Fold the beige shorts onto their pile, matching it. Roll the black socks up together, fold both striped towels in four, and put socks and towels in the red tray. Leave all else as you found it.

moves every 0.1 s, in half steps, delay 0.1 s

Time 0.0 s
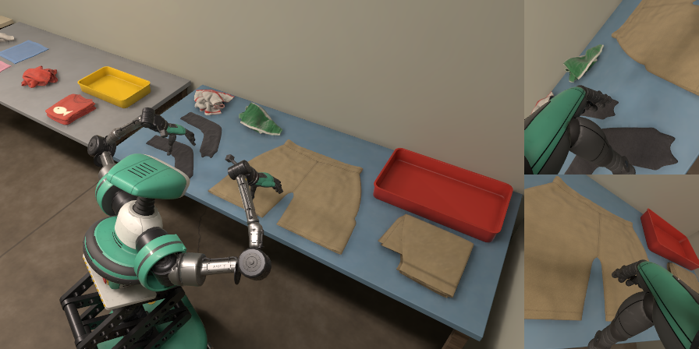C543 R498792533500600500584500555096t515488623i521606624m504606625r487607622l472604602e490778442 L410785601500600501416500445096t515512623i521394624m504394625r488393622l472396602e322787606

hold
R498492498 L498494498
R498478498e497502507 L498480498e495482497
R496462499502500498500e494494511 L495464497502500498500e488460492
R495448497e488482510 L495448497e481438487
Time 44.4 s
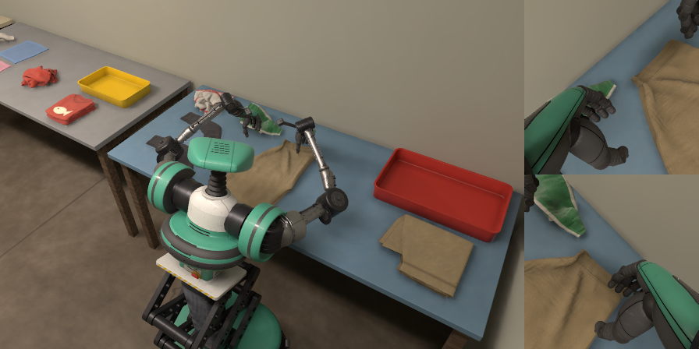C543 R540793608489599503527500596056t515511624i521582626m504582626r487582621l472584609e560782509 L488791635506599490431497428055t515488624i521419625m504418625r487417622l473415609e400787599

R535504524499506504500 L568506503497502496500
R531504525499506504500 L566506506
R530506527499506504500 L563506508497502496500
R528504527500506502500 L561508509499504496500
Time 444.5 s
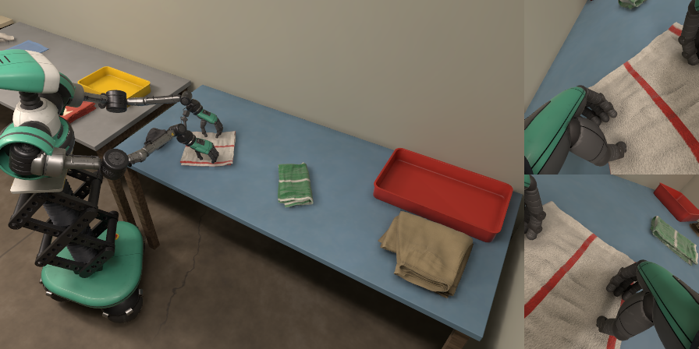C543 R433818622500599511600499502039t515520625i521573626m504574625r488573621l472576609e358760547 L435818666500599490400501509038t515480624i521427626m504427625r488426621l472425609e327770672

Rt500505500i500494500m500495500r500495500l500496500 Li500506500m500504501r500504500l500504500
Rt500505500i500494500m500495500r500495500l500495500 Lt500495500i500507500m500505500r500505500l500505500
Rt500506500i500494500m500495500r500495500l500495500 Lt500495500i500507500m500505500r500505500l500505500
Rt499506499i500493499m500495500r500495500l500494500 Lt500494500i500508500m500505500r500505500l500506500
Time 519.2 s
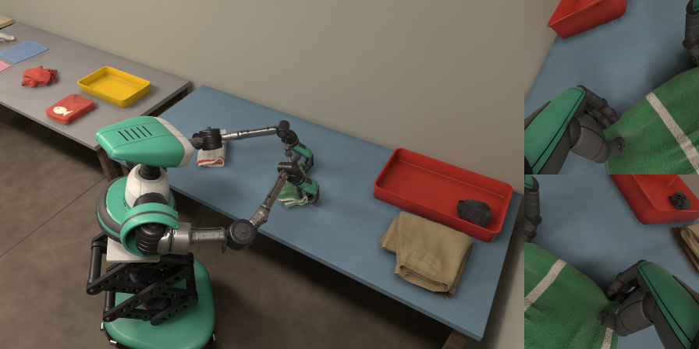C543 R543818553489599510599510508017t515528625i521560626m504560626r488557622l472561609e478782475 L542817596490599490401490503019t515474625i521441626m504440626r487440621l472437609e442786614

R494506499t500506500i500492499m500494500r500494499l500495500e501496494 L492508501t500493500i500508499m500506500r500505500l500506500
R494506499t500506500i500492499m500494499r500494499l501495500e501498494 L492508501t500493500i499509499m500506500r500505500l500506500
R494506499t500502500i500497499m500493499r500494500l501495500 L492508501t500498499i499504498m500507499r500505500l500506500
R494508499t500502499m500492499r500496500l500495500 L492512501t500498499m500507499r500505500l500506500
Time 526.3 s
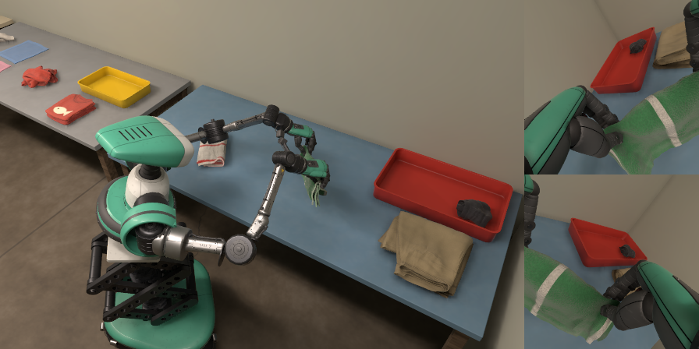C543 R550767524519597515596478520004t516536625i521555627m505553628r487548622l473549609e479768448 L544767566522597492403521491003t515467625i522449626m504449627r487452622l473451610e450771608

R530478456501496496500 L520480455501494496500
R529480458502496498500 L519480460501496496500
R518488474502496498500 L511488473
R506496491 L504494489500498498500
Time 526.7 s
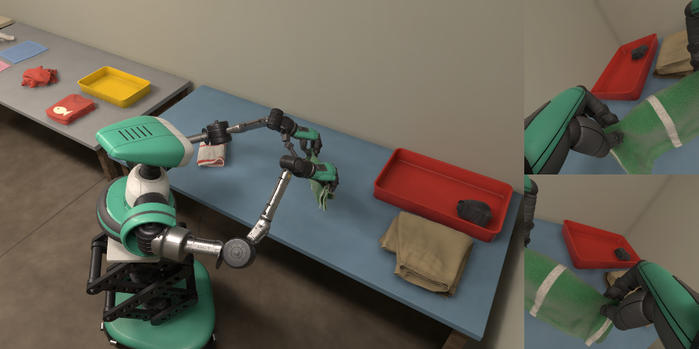C543 R557763515521597516594476522004t516536624i521556627m505553628r487548622l473549609e479766444 L549763557524597493404523487003t515467625i522449626m504449627r487452622l473451610e454767600

L500498500
hold
R498498500
hold
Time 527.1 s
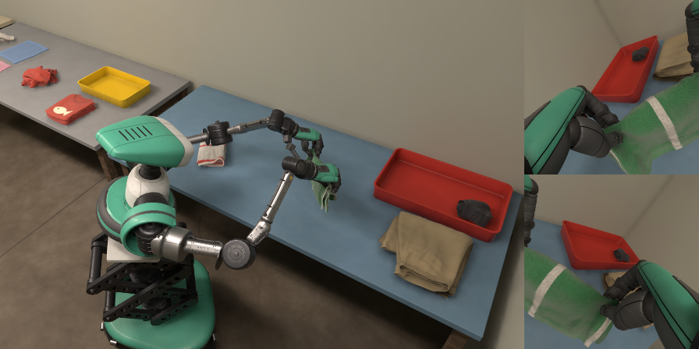C543 R558762514521596516594475523004t516536624i521556627m505553628r487548622l473549609e478766444 L549762556525597493404524486003t515467625i522449626m504449627r487452622l473451610e454767599

hold
hold
hold
hold
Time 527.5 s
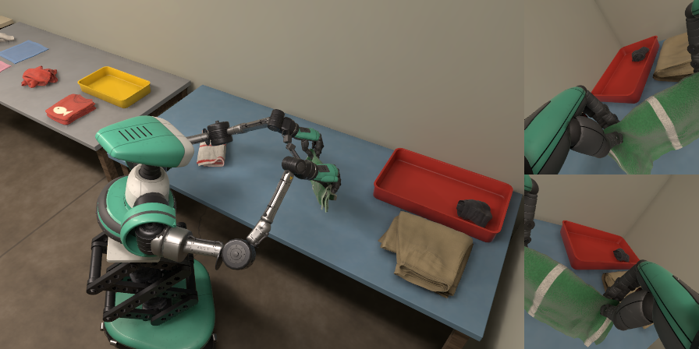C543 R557762514521596516594475523004t516536624i521556627m505553628r487548622l473549609e478766444 L549762556525596493404524487003t515467625i522449626m504449627r487452622l473451610e454767599

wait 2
B501498501
B502495503
B505490506
B508484509
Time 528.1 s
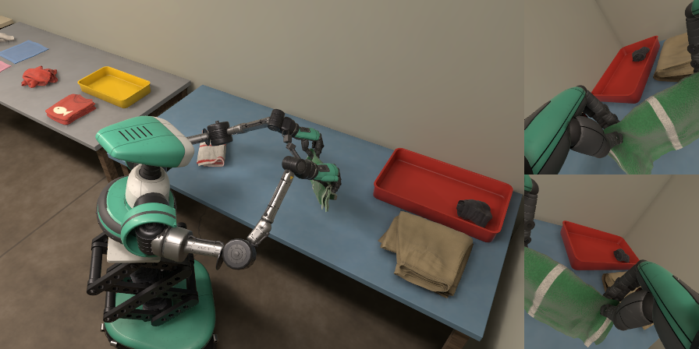C543 R558762514521596516594475524004t516536624i521556627m505553628r487548622l473549609e479766443 L550762556525596493404524486003t515467625i522449626m504449627r487452622l473451610e455767598

B511478512
B513473516
B516468519
B518463522
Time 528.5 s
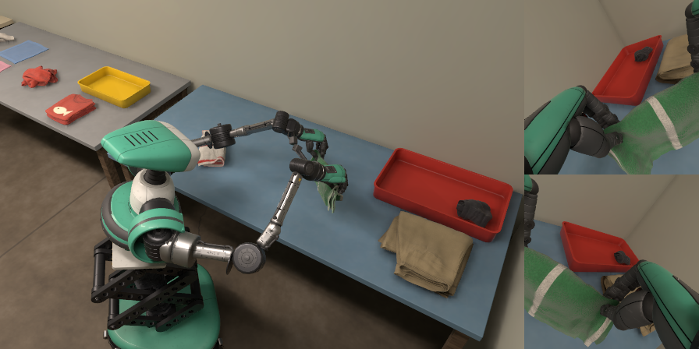C543 R564762513521596517593475527004t516536624i521556627m505553628r487548622l473549609e487766440 L554762554526596494405524483003t515467625i522449626m504449627r487452622l473451610e457767594

B521458524
B523454527
B525450529
B527446532
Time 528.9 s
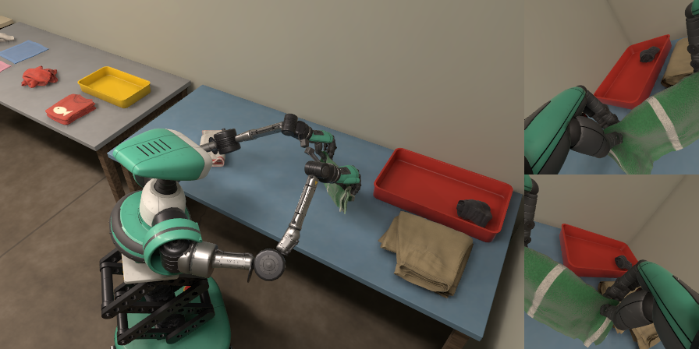C543 R575762511520596518591475534003t517536624i521556627m505553628r487548622l473549609e502766433 L563762552526596496406524476003t514467625i522449626m504449627r487452622l473451610e463767585

B529443534
B531440536
Ri497469485 B532437537
B534434538
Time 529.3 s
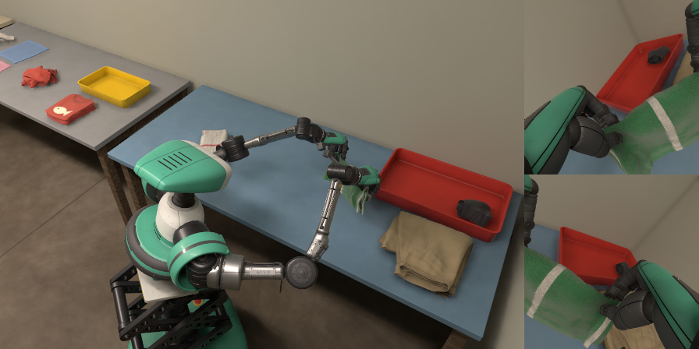C543 R591762510518596520587475542003t517536625i521556627m505553628r487547622l473549609e525766426 L574762549526596498409524467003t514467625i522449626m504449627r487452622l473451610e472767573

B535432540
B536431541
B536429542
B537429542
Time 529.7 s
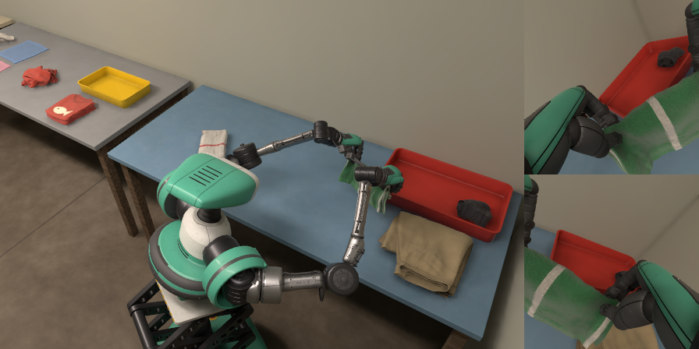C543 R609762511516596522582475552003t517536625i521556627m505552628r487547622l473549609e553766419 L589762548526596501413524457003t514467625i522449626m504449627r487452622l473451610e484767560

B537428542
B537429542
B537429542
B537430542
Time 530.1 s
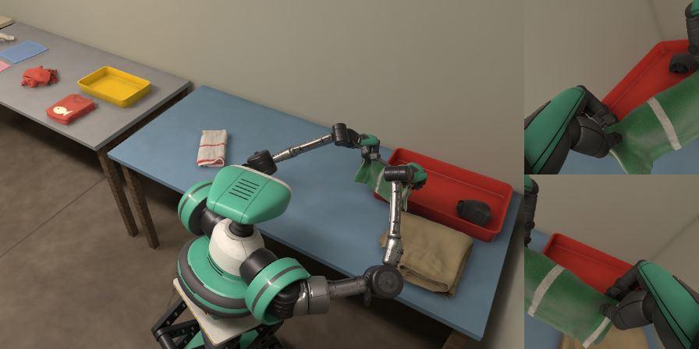C543 R629762513513596524575475561003t518536625i521556627m505552628r487547622l473549609e583766416 L604762548526596504419524447003t513467625i522449626m504449627r487452623l473451610e498767548

B536431541
B534433539
B533435538
B532437537
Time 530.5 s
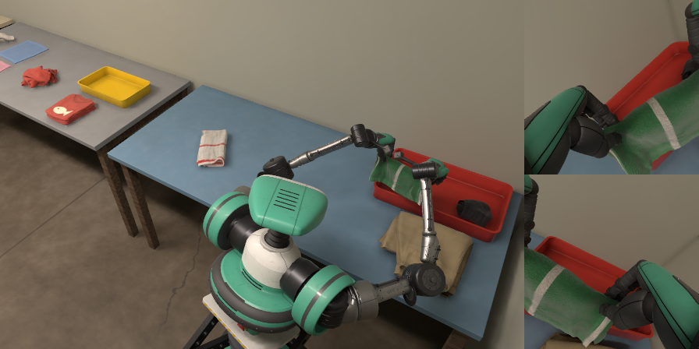C543 R647762518510596525568475569003t518536625i521556627m505552627r487547622l473549609e613766417 L618762550525596507425524438003t513467625i522449626m504449627r487451623l473451610e513767538

B531440535
B529444533
B527448531
B524451529
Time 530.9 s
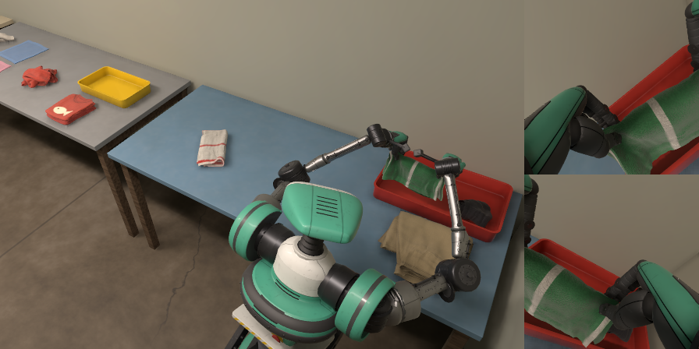C543 R662762524507596526561475575003t519536625i521556627m505551627r487547622l473549609e638766420 L630762553524597510431524431003t513467624i522449626m504448627r487451623l473451610e527767530

Lt509454475r501502499 B522455526
B520460523
B518465521
B515469518
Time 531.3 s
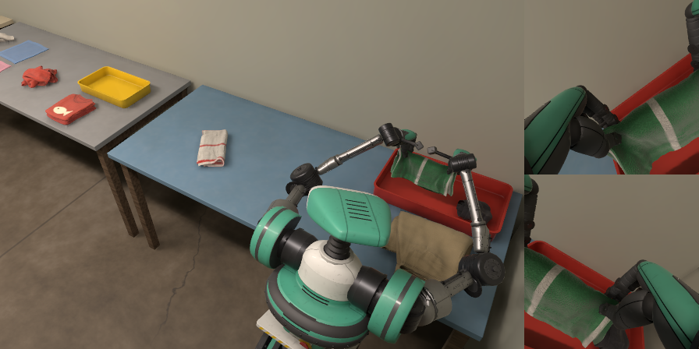C543 R673762529506596526556475579003t519536625i521556627m505551627r487547622l473549609e657766424 L639762555524596512436524427003t512467624i522449626m504448627r487451623l473451610e538767526

B512474515
B509480511
B507486508
B504491505
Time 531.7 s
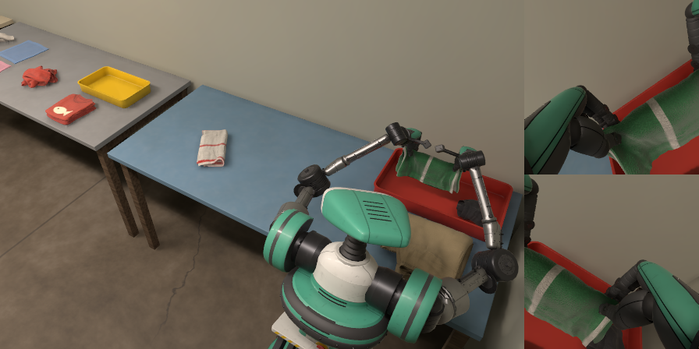C543 R678762532504596526552475581002t519536625i521556627m505551627r487547622l473549609e668766427 L644762557523597512439524424003t512467624i522449626m504448627r487451623l473451610e545767523

hold
hold
hold
hold
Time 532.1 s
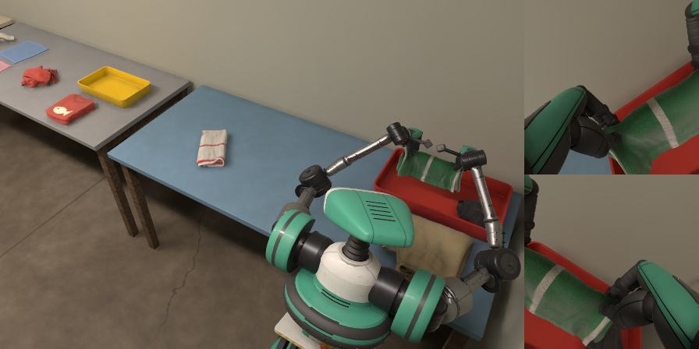C543 R679762533504596526552475582002t519536625i521556627m505551627r487547622l473549609e671766427 L644762558523596513440524424003t512467624i522449626m504448627r487451623l473451610e546767523

L500500500
hold
hold
hold
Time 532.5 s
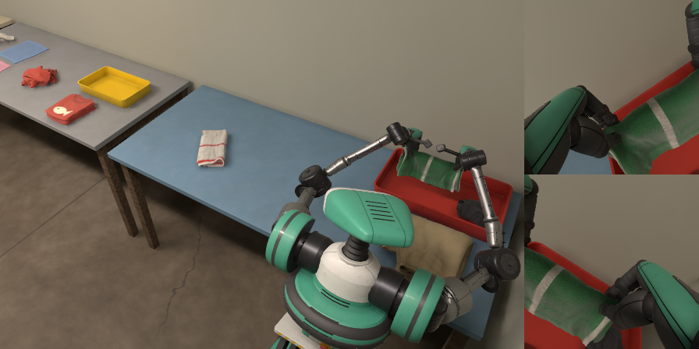C543 R679762533504596526552475582002t519536625i521556627m505551627r487547622l473549609e671766427 L644762558523596512440524424003t512467624i522449626m504448627r487451623l473451610e546767523

hold
hold
hold
hold
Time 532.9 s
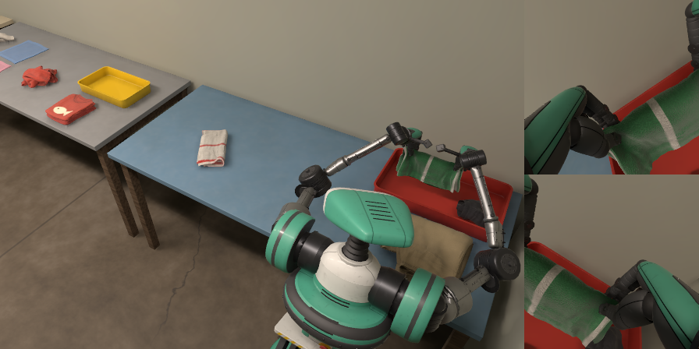C543 R679762533505596526552475582002t519536625i521556627m505551627r487547622l473549609e671766427 L644762558523596512440524424003t512467624i522449626m504448627r487451623l473451610e546767523

R495524507498498500500 L495524505
R492548514 L490548512498498502500
R494564520496498503500 L487564519496498503500
R495556519496498503500 L491556518496498503500
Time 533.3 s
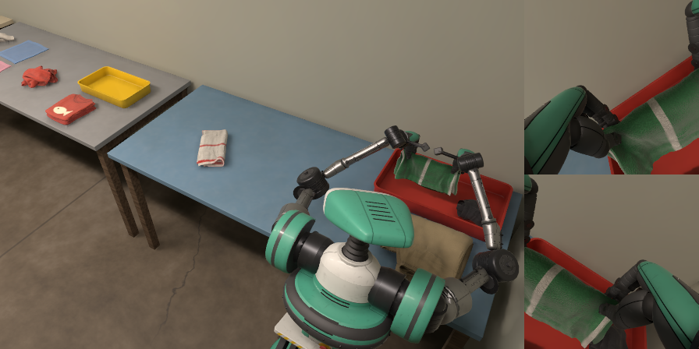C543 R678768535504597526551476582002t519536625i521556627m505551627r487547622l473549609e670768428 L643769559522597512440523423003t512467624i522449626m504448627r487451623l473451610e544770523

R499552516496498503500 L494552513496498501500
R503546514496498503500 L500546510
R507542513 L504544511498498502500
R509540515 L509540515498498502500
